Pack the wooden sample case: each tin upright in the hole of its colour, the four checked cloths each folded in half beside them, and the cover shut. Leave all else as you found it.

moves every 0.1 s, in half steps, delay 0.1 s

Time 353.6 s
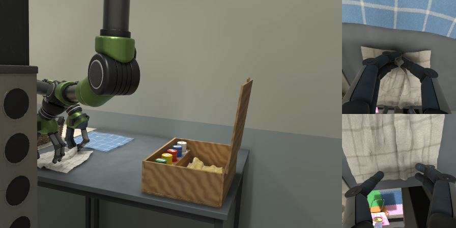C510 R393594508503600499594497467067t500458645i512542646m488542646e460516433 L406600554499600500594501466000t500507641i512495644m488495645e357516477

R498510495
R497514496
R497516496
R497516496
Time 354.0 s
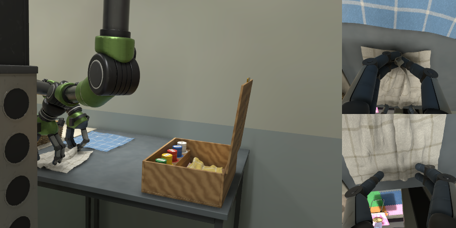C510 R393596508503600499594497467067t500458645i512542646m488542646e460516433 L406600554499600500594501466000t500507641i512495644m488495645e357516477

R497514496
R498512495501502498500
hold
hold
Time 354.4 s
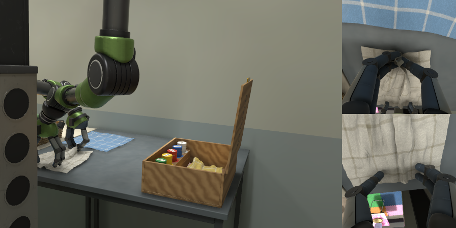C510 R394598508503600499594497466067t500458645i512542646m488542646e460516433 L406600554499600500594501466000t500507641i512495644m488495645e357516477

hold
R497506496500500500500
R497510496
R497514496
R497514496
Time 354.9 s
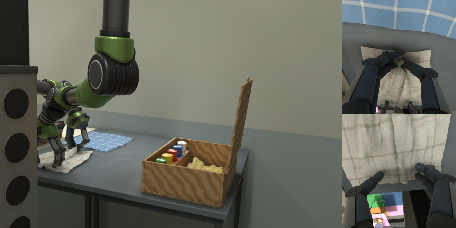C510 R394599508503600499594497466067t500458645i512542646m488542646e460516434 L406600554499600500594501466000t500507641i512495644m488495645e357516477

hold
R498508495
hold
hold
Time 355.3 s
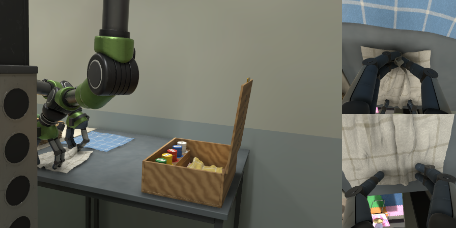C510 R393599508502600499594498466067t500459645i512542646m488542646e460516434 L406600554499600500594501466000t500507641i512495644m488495645e357516477

Ri500487501m500487501
Rm500488501
Ri500487501m500488501
Ri500487500m500487500
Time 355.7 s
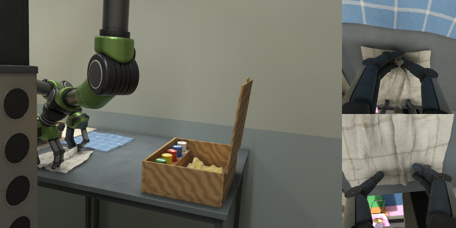C510 R394599508502600499594498466060t500458645i512535648m488536647e460516434 L406600554499600500594501466000t500507641i512495644m488495645e357516477

R497508496i500486499m500486499
Ri500486499m500486499
hold
hold
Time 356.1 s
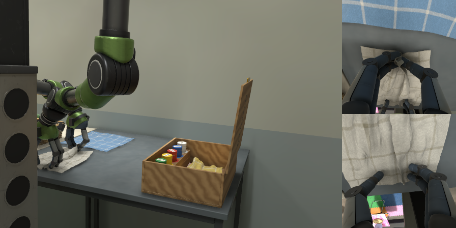C510 R394599508503600499594497466051t500457645i512528648m488523647e460516434 L406600554499600500594501466000t500507641i512495644m488495645e357516477

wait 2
Rm500492500
Ri500489500m500491500
Rm500490500
Ri500489500m500489499
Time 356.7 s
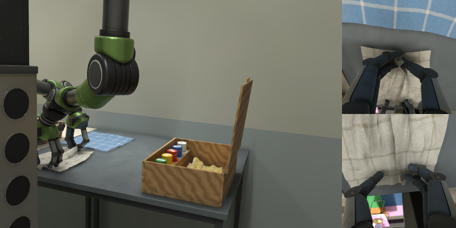C510 R394599508503600499594497466048t500457645i512527648m488518648e460516434 L406600554499600500594501466000t500507641i512495644m488495645e357516477

Ri500488499
Ri500487498
Ri500487498
hold
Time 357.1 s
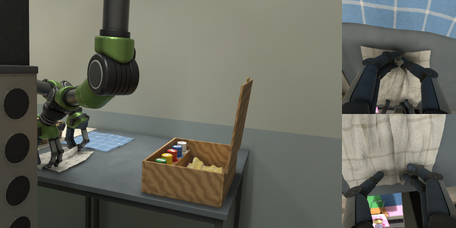C510 R394599508504600499594496466044t500458645i512525649m488513648e460516434 L406600554499600500594501466000t500507641i512495644m488495645e357516477

hold
hold
Rt500517500i500486498
hold
hold
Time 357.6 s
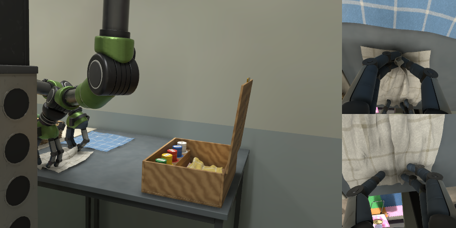C510 R394599508504600499594496466032t500469646i512525650m488511648e460516434 L406600554499600500594501466000t500507641i512495644m488495645e357516477

hold
hold
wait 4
Rt500484501i500506498m500508499
hold
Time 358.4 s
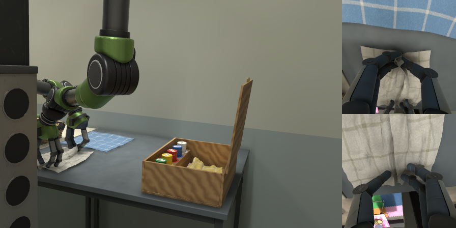C510 R394599508504600499594496466027t500474645i512525650m488510647e460516434 L406600554499600500594501466000t500507641i512495644m488495645e357516477

Rt500487500i500504498m500508499
Rm500510500
Rm500511500
Ri500500499m500511500
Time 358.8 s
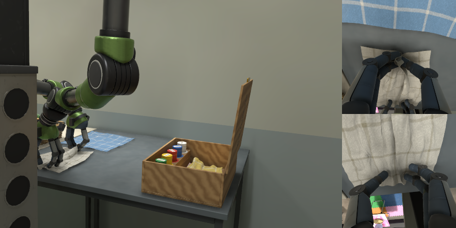C510 R394599508502600499594498466041t500467645i512529647m488521646e460516434 L406600554499600500594501466000t500507641i512495644m488495645e357516477

hold
hold
hold
hold
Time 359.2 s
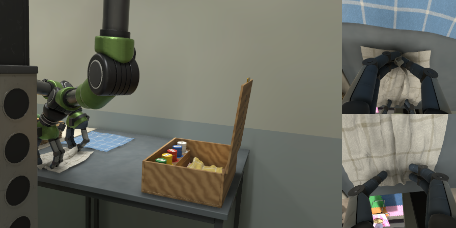C510 R394599508502600499594498466047t500465645i512529646m488530646e460516434 L406600554499600500594501466000t500507641i512495644m488495645e357516477

R496506495
hold
R496504495
hold
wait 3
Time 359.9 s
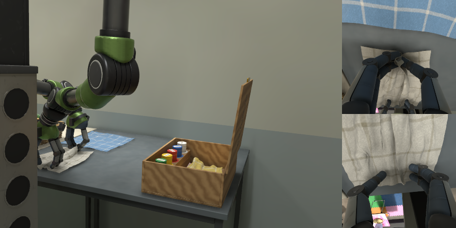C510 R394599508502600499594498466049t500463645i512529646m488530646e460516434 L406600554499600500594501466000t500507641i512495644m488495645e357516477

Rt500505500i500496500m500496500
hold
Ri500496500m500496500
Rt500505500i500496500m500496500
Ri500496500m500496500
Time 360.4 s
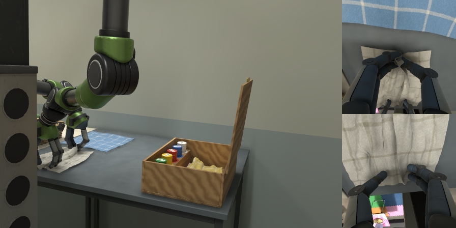C510 R393599509502600499594498466042t500466645i512525646m488525646e460516434 L406600554499600500594501466000t500507641i512495644m488495645e357516477

Rt500505500i500496500m500496500
Rt500505500i500496500m500496500
Ri500496500m500496500
Rt500505500i500496500m500496500
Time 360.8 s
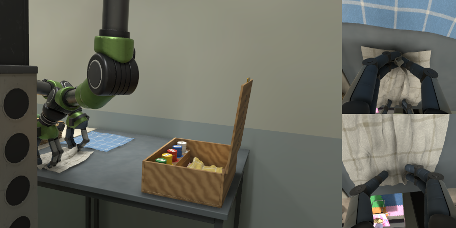C510 R393599509502600499594498466035t500469645i512520646m488521646e460516434 L406600554499600500594501466000t500507641i512495644m488495645e357516477

Rt500505500i500496500m500496500
Rt500501500i500496500m500496500
Ri500496500m500496500
Rt500499500i500496500m500496500
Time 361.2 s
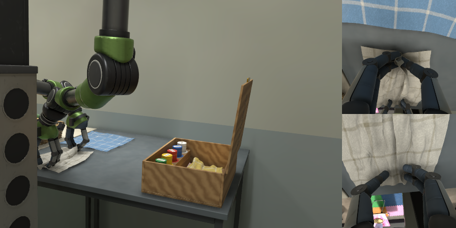C510 R393599509502600499594498466029t500469646i512515646m488516646e460516434 L406600554499600500594501466000t500507641i512495644m488495645e357516477

Ri500496500m500496500
Ri500496500m500495500
Ri500496500m500495500
Ri500496500m500495500
Ri500496500m500495500
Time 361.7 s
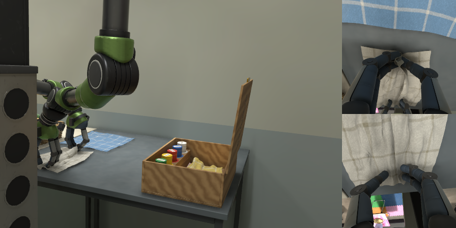C510 R394599509502600499594498466026t500468646i512510646m488512647e460516434 L406600554499600500594501466000t500507641i512495644m488495645e357516477

Ri500495500m500494500
Ri500495500m500499499
Ri500495500m500499499
Ri500495500
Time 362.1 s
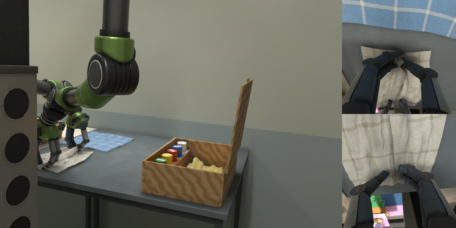C510 R394599508502600499594497466023t500468646i512505647m488511647e460516434 L406600554499600500594501466000t500507641i512495644m488495645e357516477

Rt500504499i500498499m500496499
Rt500514496i500491495m500488495
Rt500524492i500485491m500481491
Rt500524491i500484491m500480491
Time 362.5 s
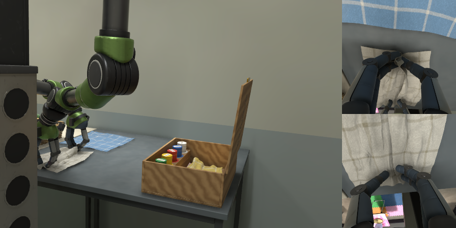C510 R394600508503600499594497466008t500477643i512498644m488506645e460516434 L406600554499600500594501466000t500507641i512495644m488495645e357516477

Ri500488494m500486494
Rt500515495i500488494m500489496
Ri500487494
Rt500516494m500489495
Rm500488494
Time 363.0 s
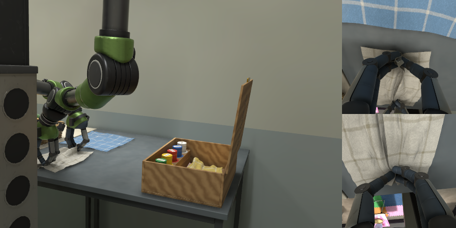C510 R394599508503600499594497466000t500483642i512494643m488497643e460516434 L406600554499600500594501466000t500507641i512495644m488495645e357516477

Rt500517493
Rm500488494
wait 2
R496500495
R495494497m500488493
R495490497
R495488497t500517493
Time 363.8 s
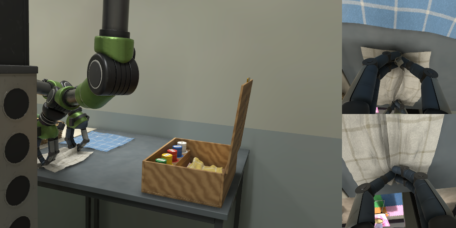C510 R393598509503600499594497466000t500484642i512494643m488497643e460516434 L406600554499600500594501466000t500507641i512495644m488495645e357516477

R495486497
R494486499
R494484499
R494486499
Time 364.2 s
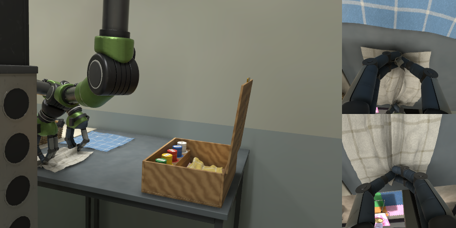C510 R393596509503600499594497466000t500484642i512494643m488497643e460516434 L406600554499600500594501466000t500507641i512495644m488495645e357516477

R494486499
R494486499
hold
hold
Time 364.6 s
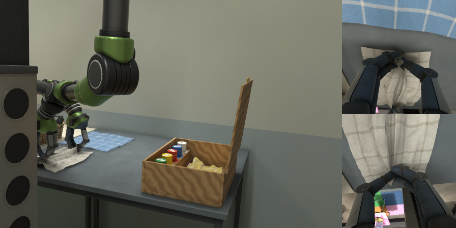C510 R392593509503600499594497466000t500484642i512494643m488497643e460516434 L406600554499600500594501466000t500507641i512495644m488495645e357516477

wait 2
R500504496
R501506494
R505508491
R506510490500500500500
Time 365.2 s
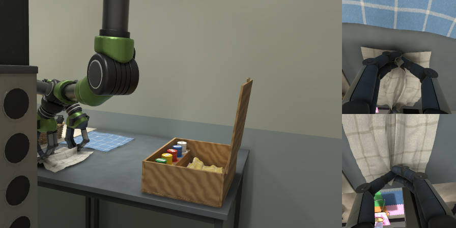C510 R393594509503600499594497466000t500484642i512494643m488497643e460516434 L406600554499600500594501466000t500507641i512495644m488495645e357516477

R508512490
R508514490
R508514490
R508512490
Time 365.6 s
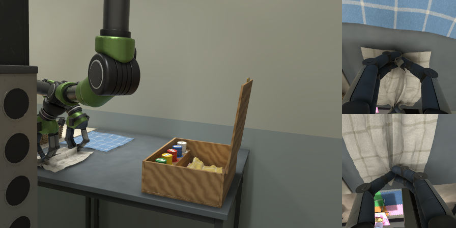C510 R394595508502600499594498466000t500484642i512494643m488497643e461516433 L406600554499600500594501466000t500507641i512495644m488495645e357516477

R506510490500500500500
R505508491
hold
R498504495
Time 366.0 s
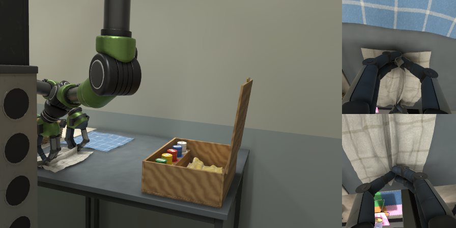C510 R395596508502600499594498466000t500484642i512494643m488497643e461516432 L406600554499600500594501466000t500507641i512495644m488495645e357516477

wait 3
Rt500515494i500490494m500490495
Rt500510498i500502499m500501499
Rt500503502i500514502m500514503
Rt500499503i500514502m500517503
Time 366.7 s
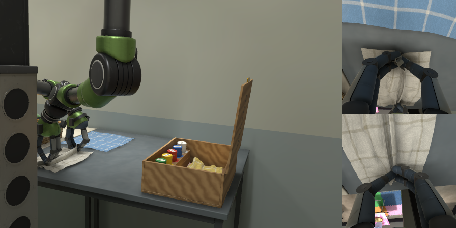C510 R395597508502600499594498466000t500487643i512499644m488501644e461516432 L406600554499600500594501466000t500507641i512495644m488495645e357516477

Rt500497503i500519503m500517503
Ri500512502m500509502
Ri500506501m500503500
hold
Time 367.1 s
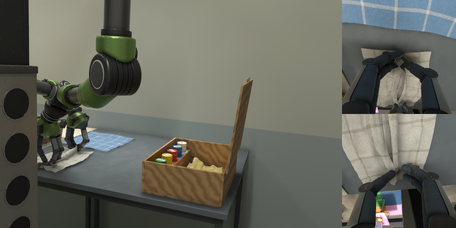C510 R395597508502600499594498466015t500484646i512515647m488515646e461516432 L406600554499600500594501466000t500507641i512495644m488495645e357516477

hold
R498498495
R498496495
R498494495
R497494496
R497492496
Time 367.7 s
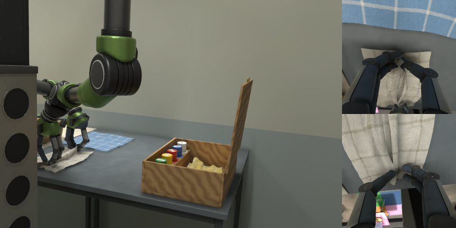C510 R395596507502600499594498466015t500484646i512515647m488515646e462516431 L406600554499600500594501466000t500507641i512495644m488495645e357516477

R497494496
hold
hold
hold
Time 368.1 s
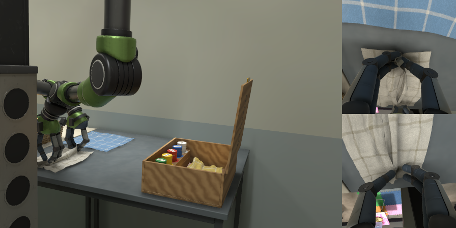C510 R395594508502600499594498466015t500484646i512515647m488515646e462516431 L406600554499600500594501466000t500507641i512495644m488495645e357516477

R495500497
R492498498
R489494499
R487492499
R487492499
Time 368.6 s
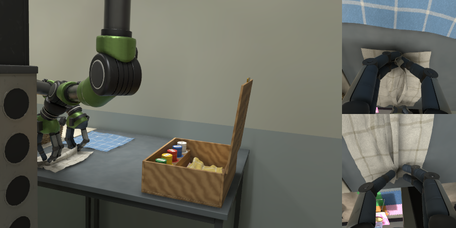C510 R394594508502600499594498466014t500484646i512515647m488515646e461516432 L406600554499600500594501466000t500507641i512495644m488495645e357516477

R488494500
hold
hold
hold
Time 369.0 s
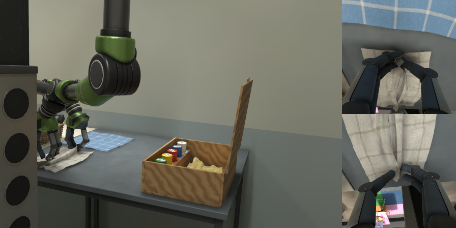C510 R393592509502600499594498466014t500484646i512515647m488515646e461516433 L406600554499600500594501466000t500507641i512495644m488495645e357516477

Rt500491500i500504500m500504501
Rt500486500
Rt500486500m500504500
Rt500488500i500502500
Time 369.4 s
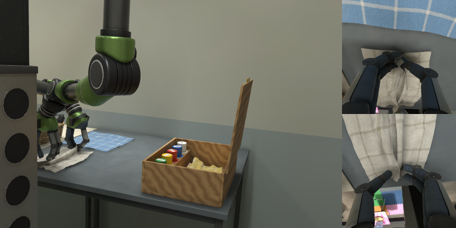C510 R393592509502600499594498466030t500472646i512519647m488519647e461516433 L406600554499600500594501466000t500507641i512495644m488495645e357516477

hold
Rt500496499
hold
hold
hold
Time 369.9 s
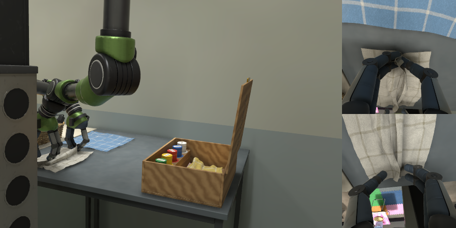C510 R393592509502600499594498466038t500465645i512519647m488520646e461516433 L406600554499600500594501466000t500507641i512495644m488495645e357516477

R497506494
R497510494
R498516495502500501500
R497518496
R497522496
